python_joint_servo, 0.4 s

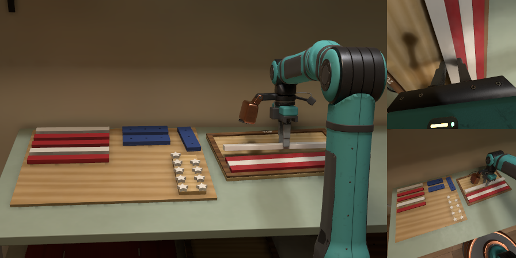R joints -14 11 103 -2 81 -96, 669 149 60, -23 -10 -97, -91 -34 25, 27. Camera -910 201 823, 89 14 -43, 17 -98 5
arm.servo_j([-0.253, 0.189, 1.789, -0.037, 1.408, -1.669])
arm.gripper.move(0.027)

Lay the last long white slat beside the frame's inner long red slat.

arm.servo_j([-0.254, 0.192, 1.799, -0.037, 1.395, -1.667])
arm.gripper.move(0.020)
